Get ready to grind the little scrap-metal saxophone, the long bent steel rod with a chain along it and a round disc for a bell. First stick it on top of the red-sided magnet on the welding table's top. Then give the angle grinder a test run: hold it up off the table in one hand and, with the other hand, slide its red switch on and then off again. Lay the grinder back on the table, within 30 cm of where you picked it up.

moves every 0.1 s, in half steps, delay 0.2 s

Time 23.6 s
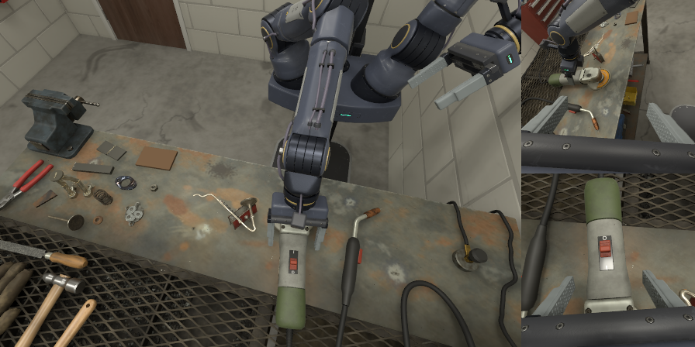C559 R517651288496590457400500509092e537571385 L580593350425563477504538592110e644538437

R497536486
R498528487
R498522490
R499512496
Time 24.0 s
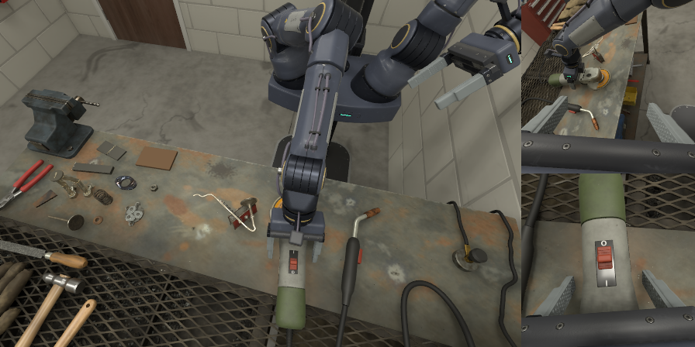C559 R516659284496590456400500509092e536577381 L580593350425563477504538592110e644538437

hold
hold
R499498501500500500460
R499498501500500500460
R499498501500500500460
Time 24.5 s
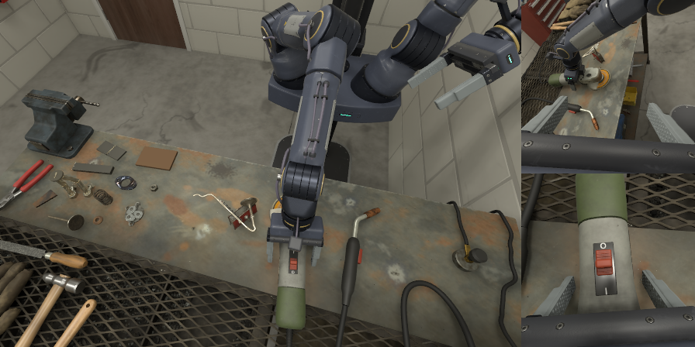C559 R516661283496590456400500509092e536579380 L580593350425563477504538592110e644538437

hold
R500498503499500499460
R500498503499500499460
R500498503500500500490
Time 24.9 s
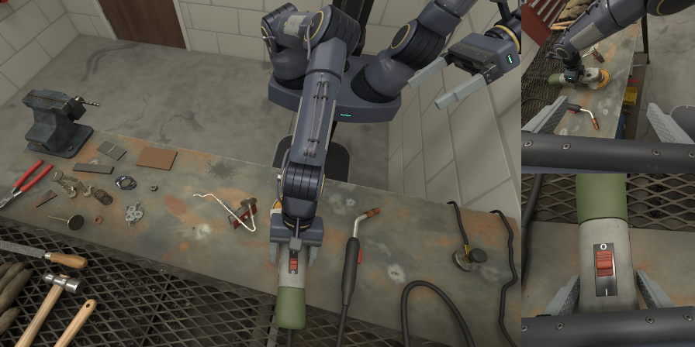C559 R516661283496590456400500509064e536579380 L580593350425563477504538592110e644538437

R500498503500500500490
R500498503500500500490
hold
hold
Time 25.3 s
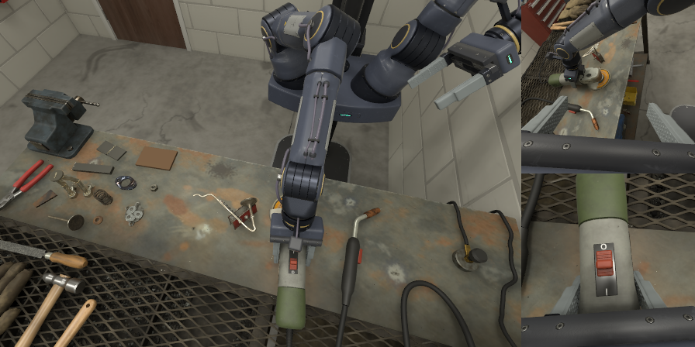C559 R516661283496590456400500509064e536579380 L580593350425563477504538592110e644538437

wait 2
R500482503
R500464503
R499440501
R499414501
R500402503
R499388507
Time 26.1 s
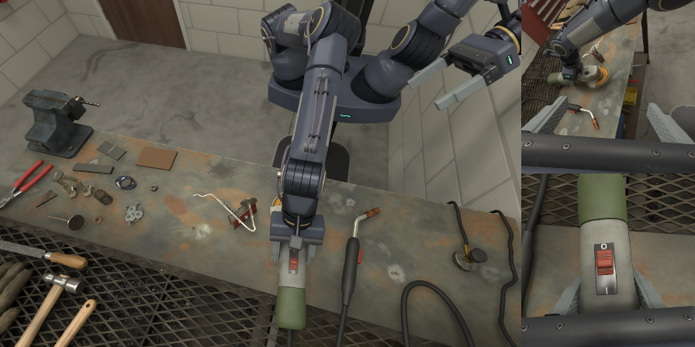C559 R516653283496590456400500509064e536575382 L580593350425563477504538592110e644538437

R499386510499498501500
R499394516497492503500
R496418530496482504500
R493438544493474507500 L496498501500500500495
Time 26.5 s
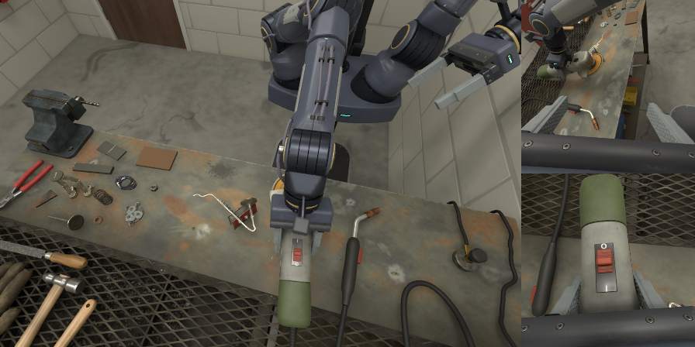C559 R516632285497590456400499505064e535568386 L580593350425563477504538592110e644538437

R491460552493470507500 L484498496499504499500
R494470555494468509500 L470500488500510497485
R492478554494470509500 L452502475500518494500
R494480555493468510500 L436502465501522493473
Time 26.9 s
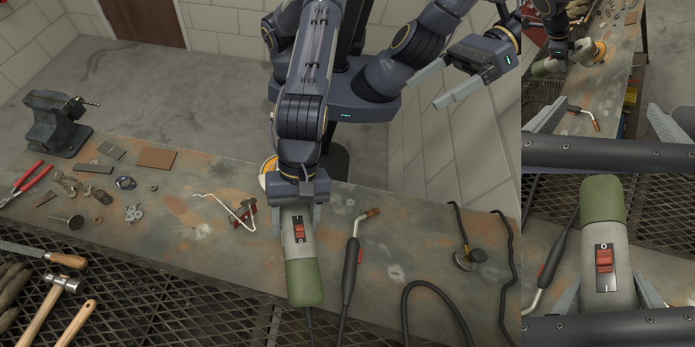C559 R515627293502587451401494485064e531555396 L578593348425563480507538592110e644537433

R491480555493468510500 L423502461501526493500
R494478558494468509500 L417502459501528490486
R494478558494468509500 L415500456501530490500
R494480558493468510500 L416500454500530492487
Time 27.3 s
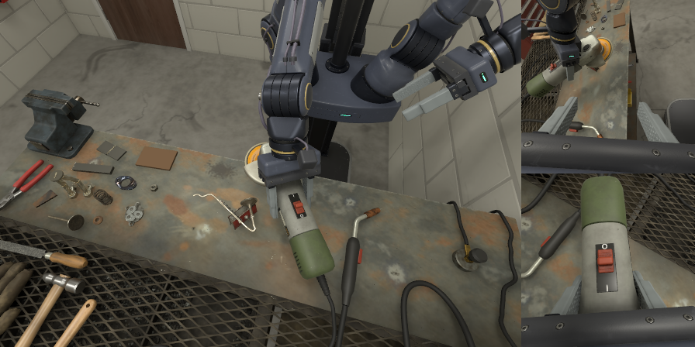C559 R514625304509585448409486462064e524546406 L563593340427568494527536589071e638536413

R494480555493468510500 L417502456501530493500
R495480557494468509500 L417502456501530493488
R494480550494472509500 L419502457500528492500
R495482542496476507500 L422502457500528492491
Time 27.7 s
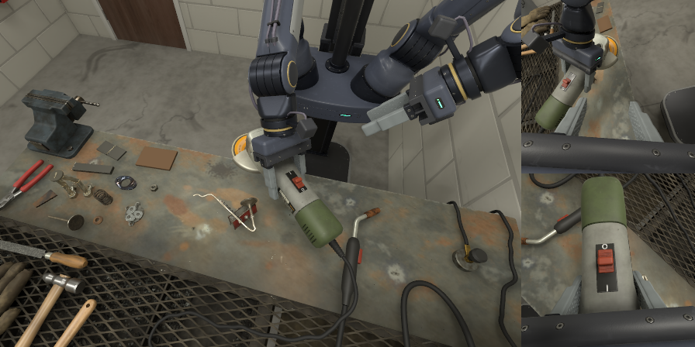C559 R513624315516583446422478442064e514540416 L545594329432572511548532581046e626541390

R496484533497482506500 L429500461501526493500
R499486524499488504500 L440500464500522494497
R500488514 L457498475499514496500
R500486508499498501500 L473498488500510497500
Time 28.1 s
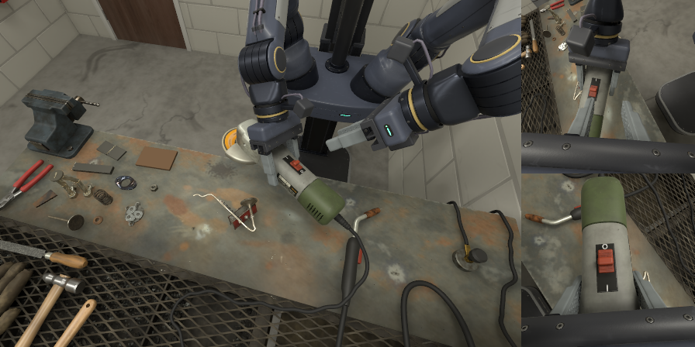C559 R512623321520582447432473432064e509538422 L530594321440576524564528571034e609552373

L489498494
R501488504 L497498500
hold
hold
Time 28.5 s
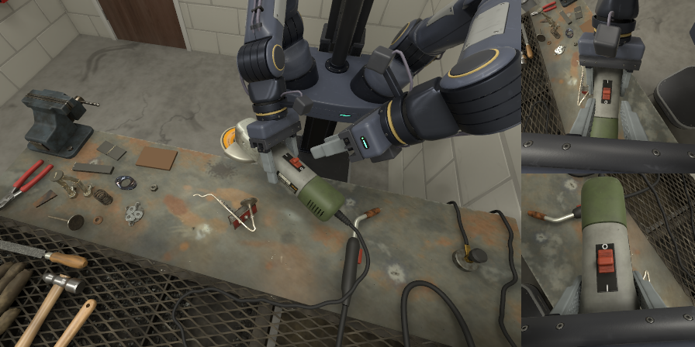C559 R512623321521582447432473432064e508537422 L526595318442577527568527568034e603556369

R500488506
hold
L503498506
hold
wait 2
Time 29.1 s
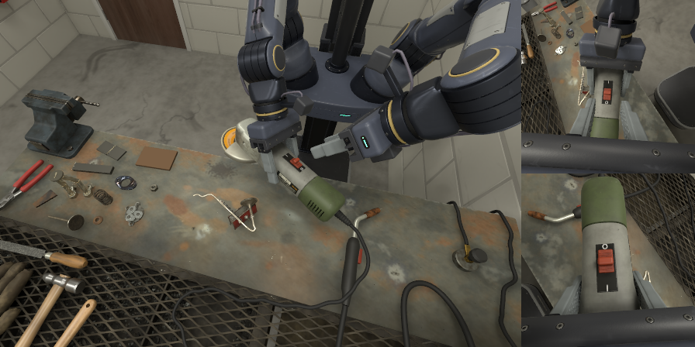C559 R512623321521582447432473432064e508537422 L526594319442577527568527568034e603555369

L492516506503502503497
L480532509507504504500
L470546510510504504500
L465548513509502503500
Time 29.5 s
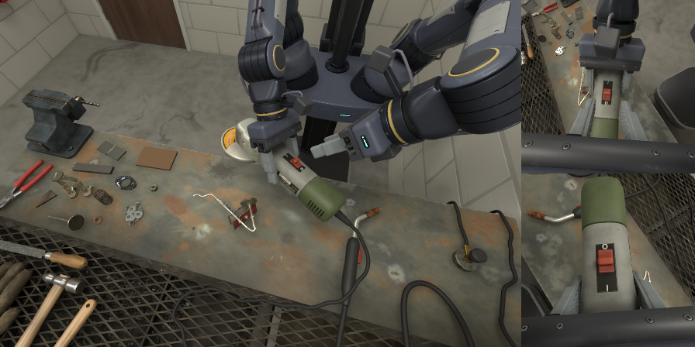C559 R512623322521582447432473432064e508537422 L524598319441575530568527568034e603557368

L470542516506502503500
L478528517
L485520513
L486514511
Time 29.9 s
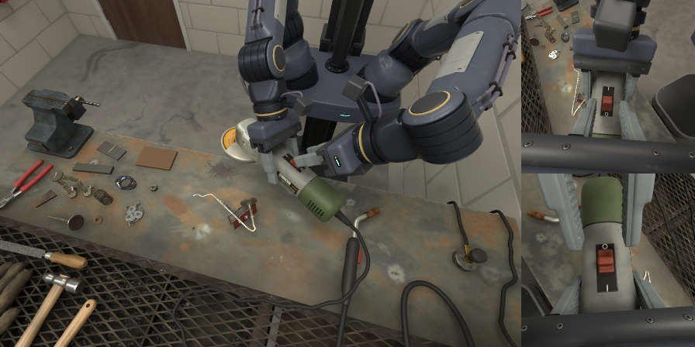C559 R512623321521582447432473432064e508537422 L519606321441573534569525568031e600560365

L493508507
hold
hold
L503498503500500500469
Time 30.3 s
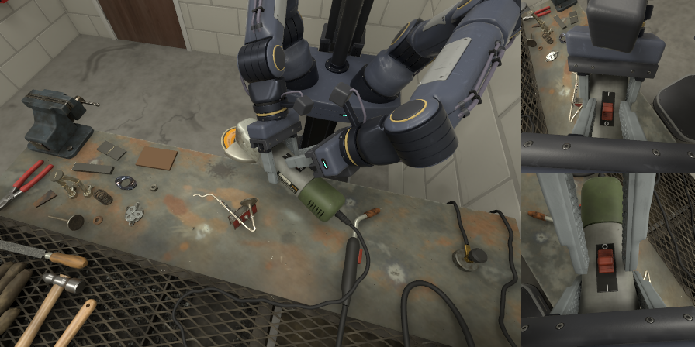C559 R512623321521582447432473432064e508537422 L516609323441573534569525568031e599560365

hold
hold
hold
hold
hold
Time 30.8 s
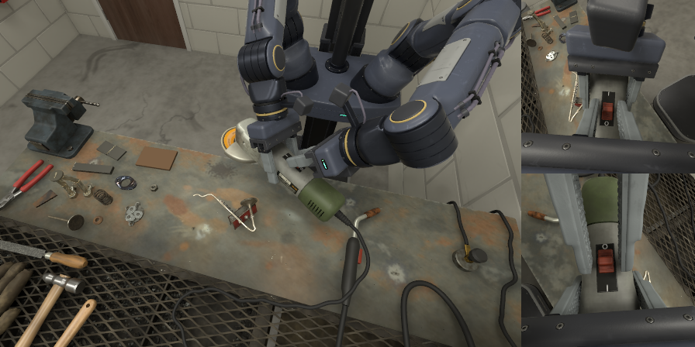C559 R512623321521582447432473432064e508537422 L516609322441573534569525568015e599561365

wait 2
L499498507
L496498510
L493496513
L492496514
L492496514
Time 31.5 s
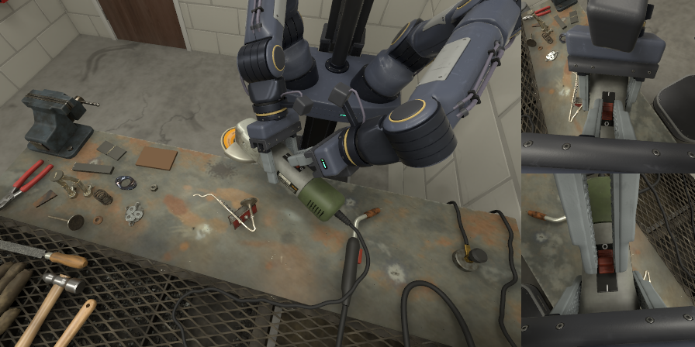C559 R512623322521582447432473432064e508537422 L516609323441573534569525568015e599560365

L494498511
hold
hold
hold
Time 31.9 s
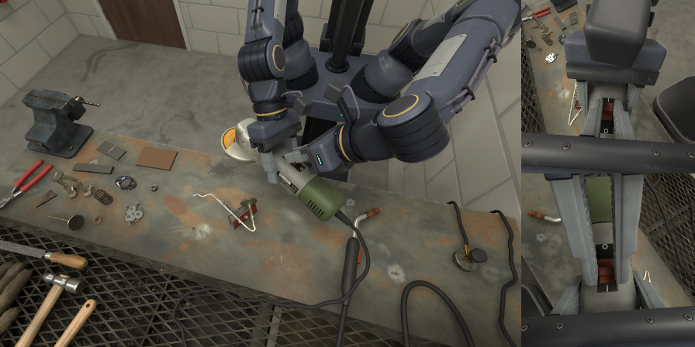C559 R512623322521582447432473432064e508537422 L514609324441573534569525568015e599560366

hold
hold
hold
hold
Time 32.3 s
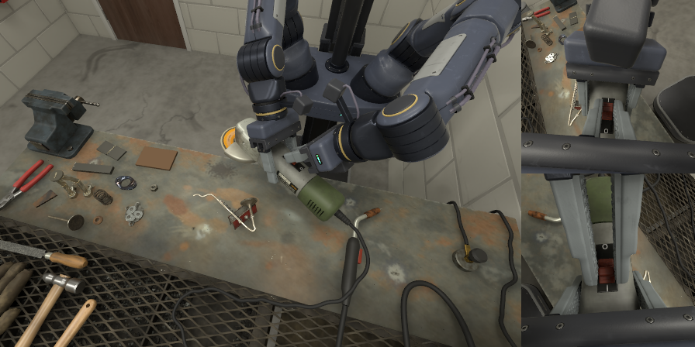C559 R512623322521582447432473432064e508537422 L514609324441573534569525568015e599560366

hold
hold
hold
hold
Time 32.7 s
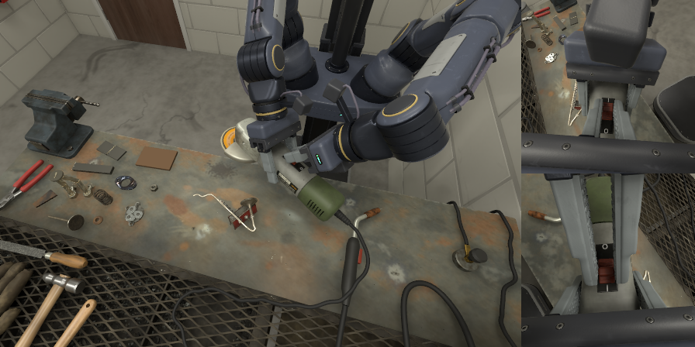C559 R512623322521582447432473432064e508537422 L514609324441573534569525568015e599560366

hold
hold
hold
hold
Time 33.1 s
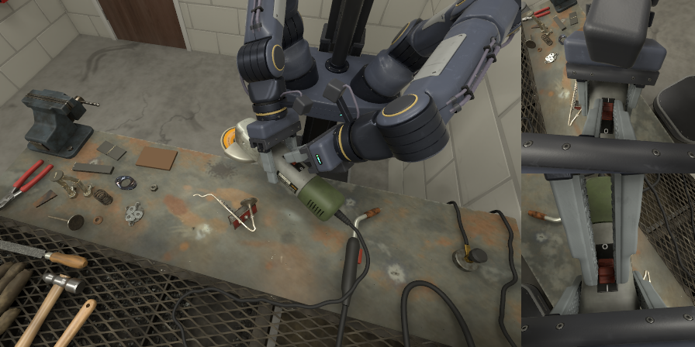C559 R512623322521582447432473432064e508537422 L514609324441573534569525568015e599560366

hold
hold
hold
hold
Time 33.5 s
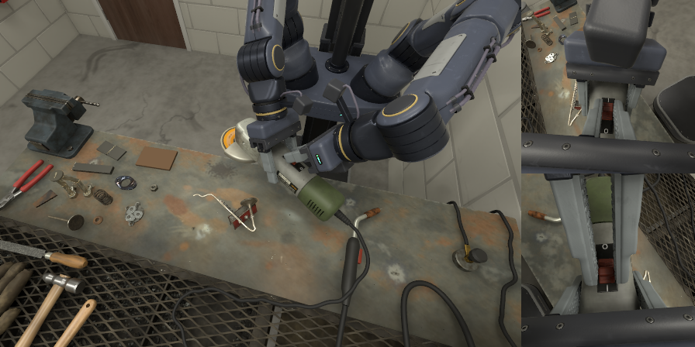C559 R512623322521582447432473432064e508537422 L514609324441573534569525568015e599560366

hold
hold
L503498503
L506498500
